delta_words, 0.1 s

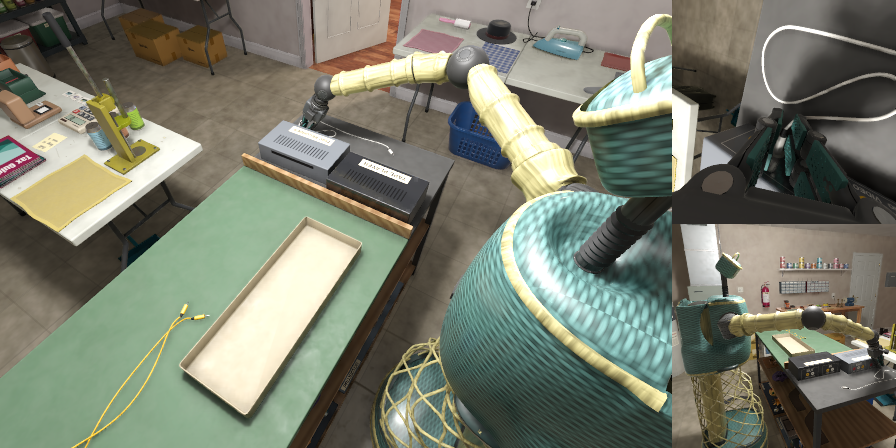R -120 871 1215, -38 90 22, 78 43 -44, 15. Base. Camera 919, 0 78 63, 100 0 0

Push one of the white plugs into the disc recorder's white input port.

R right 0 tipaway 0 open 7 B500500500
